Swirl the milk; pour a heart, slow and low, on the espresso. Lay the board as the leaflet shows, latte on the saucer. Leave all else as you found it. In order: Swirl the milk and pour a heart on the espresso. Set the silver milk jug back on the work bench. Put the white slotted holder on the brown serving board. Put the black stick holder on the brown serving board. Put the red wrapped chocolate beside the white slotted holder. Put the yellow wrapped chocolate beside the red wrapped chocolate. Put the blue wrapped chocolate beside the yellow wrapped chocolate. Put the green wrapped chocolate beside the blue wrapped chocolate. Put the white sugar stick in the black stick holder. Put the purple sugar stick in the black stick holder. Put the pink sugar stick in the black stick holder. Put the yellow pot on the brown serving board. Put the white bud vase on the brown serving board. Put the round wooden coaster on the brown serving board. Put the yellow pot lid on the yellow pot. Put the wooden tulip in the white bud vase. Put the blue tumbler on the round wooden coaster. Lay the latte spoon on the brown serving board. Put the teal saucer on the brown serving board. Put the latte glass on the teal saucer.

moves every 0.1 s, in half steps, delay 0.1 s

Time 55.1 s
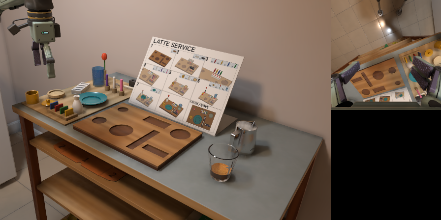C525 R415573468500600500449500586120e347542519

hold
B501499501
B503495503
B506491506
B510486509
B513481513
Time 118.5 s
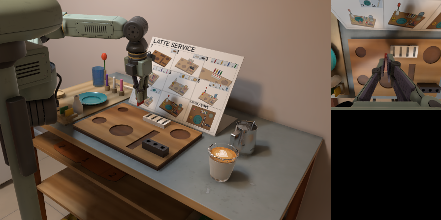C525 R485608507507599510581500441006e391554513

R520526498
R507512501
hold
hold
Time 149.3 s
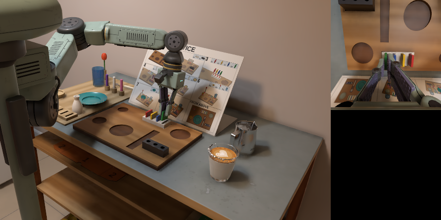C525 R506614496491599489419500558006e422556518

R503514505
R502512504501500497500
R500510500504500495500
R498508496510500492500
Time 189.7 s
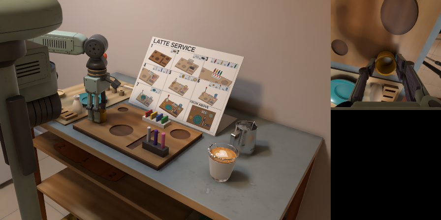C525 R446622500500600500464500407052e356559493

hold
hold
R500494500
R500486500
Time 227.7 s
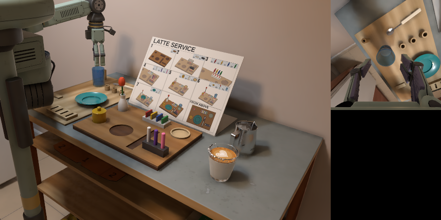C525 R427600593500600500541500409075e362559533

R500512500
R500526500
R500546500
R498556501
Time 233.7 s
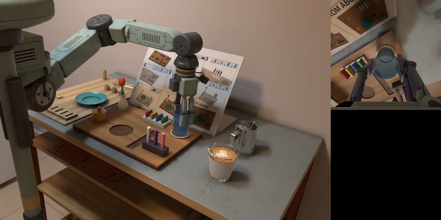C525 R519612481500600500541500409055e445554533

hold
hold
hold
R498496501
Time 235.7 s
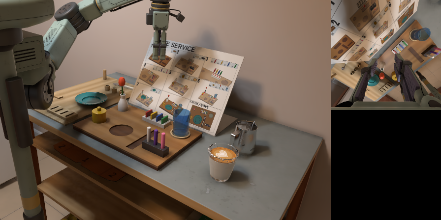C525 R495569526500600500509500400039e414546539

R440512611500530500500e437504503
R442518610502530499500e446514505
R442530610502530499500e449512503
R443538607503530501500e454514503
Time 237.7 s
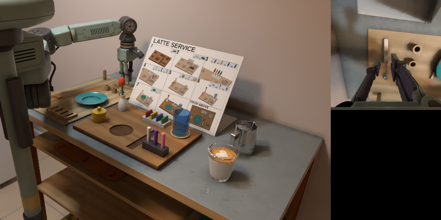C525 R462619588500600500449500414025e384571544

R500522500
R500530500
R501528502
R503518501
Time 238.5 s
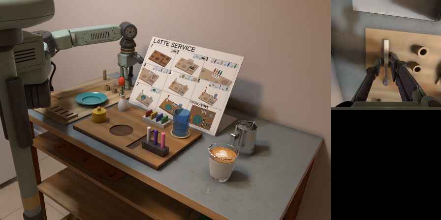C525 R462625588500600500448500414025e383574544

hold
R500500500500500500483
hold
hold
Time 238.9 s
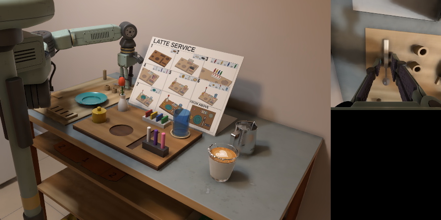C525 R462625588500600500449500414025e383574544

hold
hold
hold
hold
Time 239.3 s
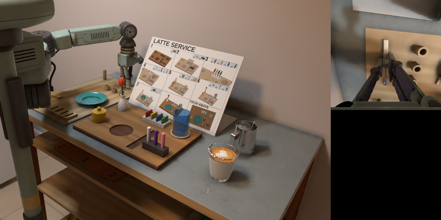C525 R462625588500600500449500414012e383574544

R500500500500500500496
R500492500
R500476500
R500452500
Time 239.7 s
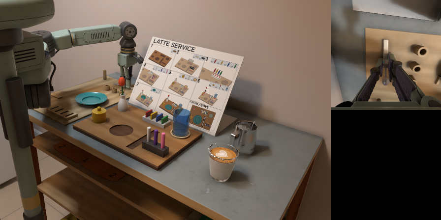C525 R462625588500600500449500414011e383574544

R500430500
R500416500
R500412500
R500412500
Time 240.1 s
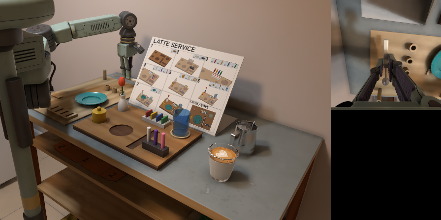C525 R462612588500600500449500414011e385567544

R500412500
R505420484500502500500
R510432456500508500500
R515450423501516502500
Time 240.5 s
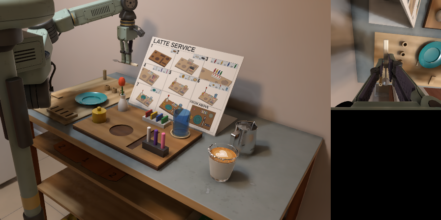C525 R462594587500600500448500414011e388558542

R520468395501526502500
R525486379498538501500
R527498371497546499500
R524506375497550499500
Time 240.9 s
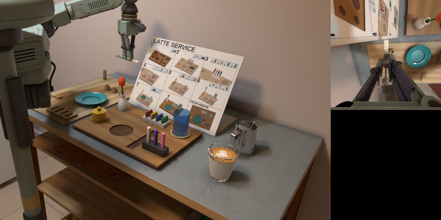C525 R466586567500600501433501425011e385554540

R525512372497554499500e499484494
R527518371498558501500e507484496
R525522372498560501500e518498504
R526526374496562500500
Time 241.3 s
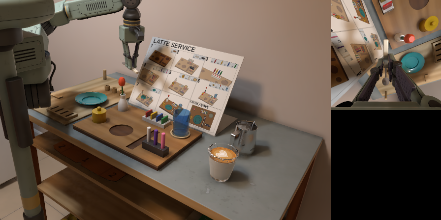C525 R471588541500600502411501455011e384551539

R528528373496564500500
R525530376497562499500
R525536376498562501500
R525542376498560501500
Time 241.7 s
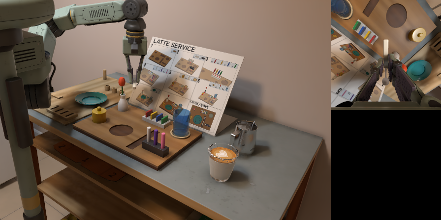C525 R477593515500600501400500498011e393554541

R525546379497556499500
R524552382497552499500
R524558382497548499500
R523562393497540499500
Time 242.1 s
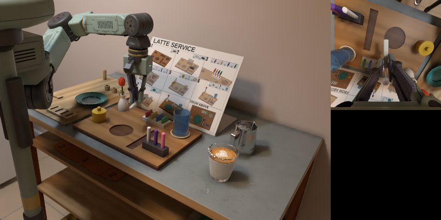C525 R482603490500600501407500538011e410556543

R519570403499532498500
R516562425499520498500e578526489
R510548451e555530492
R507528476e528518496
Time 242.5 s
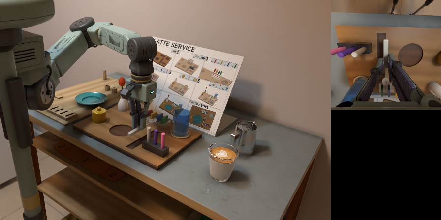C525 R485616470500600501419500558011e430560541

R502512492
hold
hold
hold
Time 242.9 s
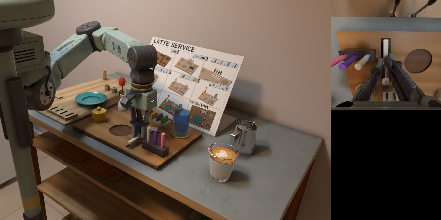C525 R486620467501600500419500559011e433562540

R501506502
R501512502498500501500
R500516500
R500514500
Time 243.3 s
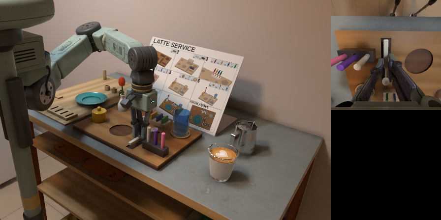C525 R486621467500600500419500559011e433563541

R500512500
R500512500
R500508500
R500504500
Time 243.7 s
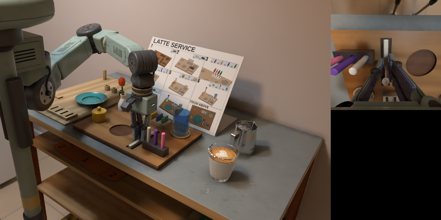C525 R486624467500600499419501559011e433564541

hold
hold
R500502500501500502510
R500502500501500502508
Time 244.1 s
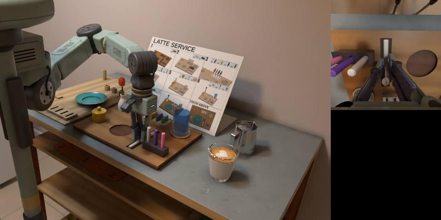C525 R486624467500600499419501559011e433564541

R500502500500500500500
hold
R502492499
R502476499
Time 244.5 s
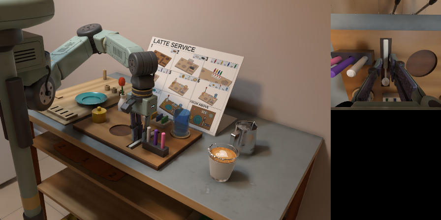C525 R486624467500600500419500559019e434564541

R499450507500496500500
R496428525500490500500
R491418550500478500500
R487416580500464500500
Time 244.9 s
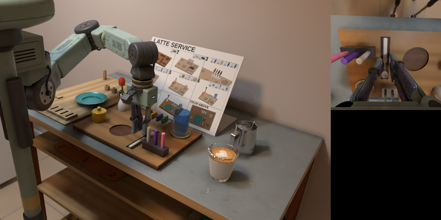C525 R486615469500600500417500556019e431560541

R484426600500450500493
R483436614501440502500
R482448620501432502500
R482454624501426502500
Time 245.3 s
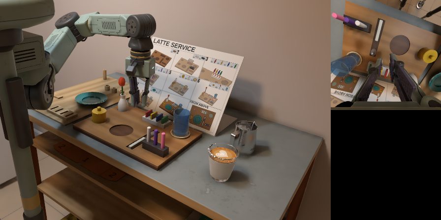C525 R483599488500600499404501527016e413555543

R482462624500424500500
R481468627500422500500
R479474628503422501500
R480478630503420501500
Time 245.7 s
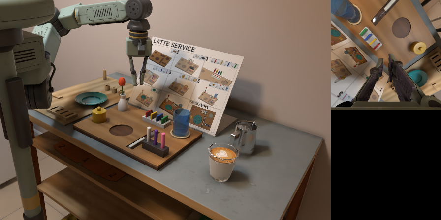C525 R479591514501600499404500473012e395552541

R482482629503422501500
R482488629503426501500
R481496631503430501500
R480504632503436501500
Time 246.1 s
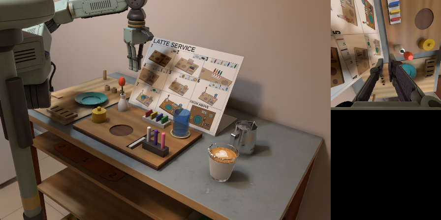C525 R475587541500600499432500426012e388548538

R481514627503446501500
R482526617503458501500
R486534595502472499500
R491536562502486499500
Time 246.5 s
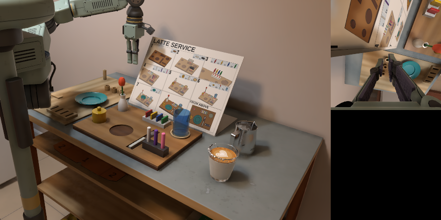C525 R471589566500600499466499406012e388549539

R498526529
R501514511503500501500
hold
hold
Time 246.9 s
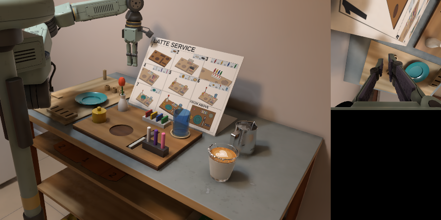C525 R470594575500600500472500404012e389552540

hold
B497500500
B489500500
B477501500
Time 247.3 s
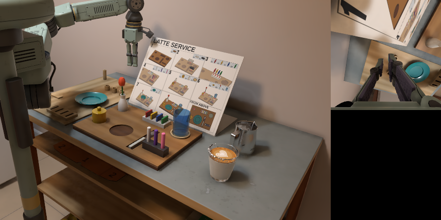C525 R470595575500600500472500404012e388552540

B465503500
B454504500
B445504500
B438504500
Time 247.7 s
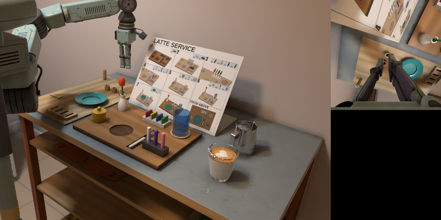C525 R461595565500600500472500404012e380552530

B434505499
B433505499
B432505500
B435505500
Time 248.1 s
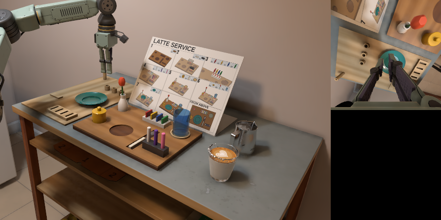C525 R444595544500600500472500404012e363552509

B441504500
B447504499
B458503500
R501502502 B467502500
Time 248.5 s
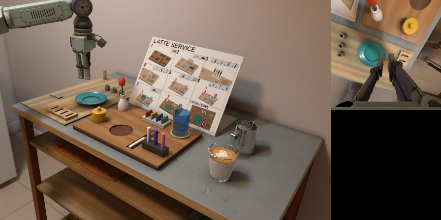C525 R428594525500600500472500404012e347552490

B479501500
hold
hold
hold
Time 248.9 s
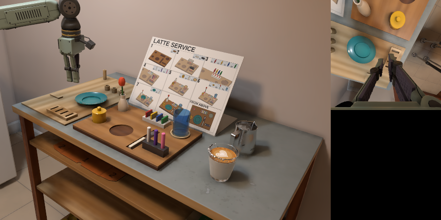C525 R422594517500600500472501404012e340552482

hold
hold
hold
hold
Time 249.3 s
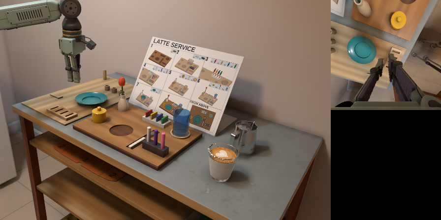C525 R422594518500600500472500404012e341552483

R501506502506500499500
R503514505511500496500
R503528510527500492500
R502540512543500487500
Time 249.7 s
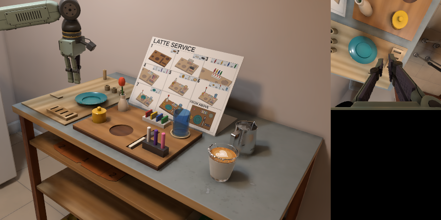C525 R422596518501600504472504404012e339552482

R502544508553500484500e437520489
R502542508557500484500e440538495
R504540507561500482500
R501538506561500482500
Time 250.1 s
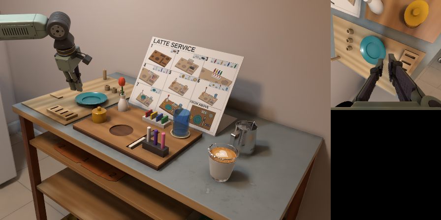C525 R423604520510592538474540412012e328556481

R499536503561500482500
R498538501559500483500e475530500
R497540499557500482500e492532507
R497540499550500483500e506530510
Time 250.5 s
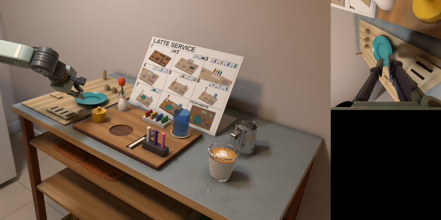C525 R423612521520565573481576437012e321560479

R498532497537500489500
R500526496521500493500
R498516497510500497500
hold
